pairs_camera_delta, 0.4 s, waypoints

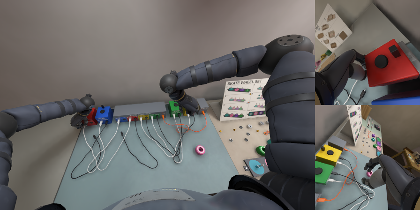R 151 33 558, 1 60 80, 99 8 -7, 25, tips 15 27 125, 24 67 125, 6 67 125, -10 41 66, -22 40 59. L -494 136 711, 0 70 72, 96 -20 20, 5, tips 13 -40 123, 25 -61 126, 5 -59 126, -10 -43 56, -22 -42 51. Base. Head -7 50. Camera 680, 0 -64 -77

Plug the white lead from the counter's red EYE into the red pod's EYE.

R: position x=-1 y=+0 z=+0 rotation rx=+0.0 ry=-0.1 rz=-0.1 grip=+1 thumb thumb_x=+0 thumb_y=+0 thumb_z=+0 index index_x=+0 index_y=+1 index_z=+0 ring ring_x=+0 ring_y=+0 ring_z=+0 little little_x=+0 little_y=+0 little_z=+0 | L: position x=-1 y=+3 z=-2 rotation rx=-0.5 ry=+0.1 rz=+0.1 grip=-5 thumb thumb_x=+4 thumb_y=-14 thumb_z=-5 index index_x=-2 index_y=+12 index_z=-4 middle middle_x=+0 middle_y=+10 middle_z=-5 ring ring_x=+0 ring_y=+0 ring_z=+0 little little_x=+0 little_y=+0 little_z=+0 | base forward=+0 left=+0 turn_left=+0.0
